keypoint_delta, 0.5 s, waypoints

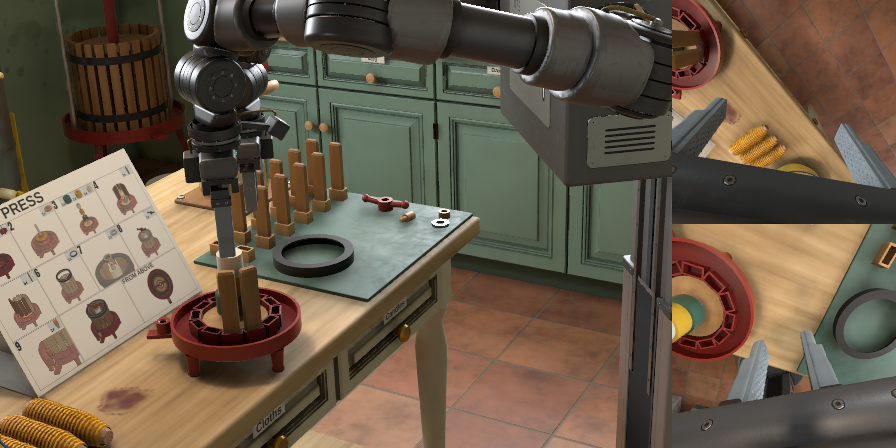R -188 706 1805, 0 100 0, -3 0 100, 34. L -184 585 1389, 0 100 0, 12 0 -99, 110. Base. Camera 916, -2 39 92, 100 6 0

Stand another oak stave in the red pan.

R493535694478499503525500494 L500500500 B500500500
